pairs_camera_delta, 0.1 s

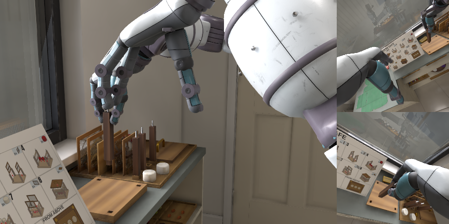R -153 11 1082, -4 97 26, -89 -15 44, 4, tips 23 42 153, 25 76 155, 9 56 79. L -26 -21 676, 0 98 22, 94 7 -32, 119, tips 21 14 152, 30 -130 154, 6 -130 154. Base. Camera 543, 0 -97 -23

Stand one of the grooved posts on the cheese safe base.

R: position x=-3 y=+60 z=+4 rotation rx=-0.3 ry=+0.1 rz=+0.5 grip=-4 thumb thumb_x=+3 thumb_y=+20 thumb_z=-7 index index_x=+2 index_y=-20 index_z=-7 middle middle_x=+0 middle_y=+0 middle_z=+0 | L: position x=+0 y=+0 z=+1 | base forward=+0 left=+0 turn_left=+0.0
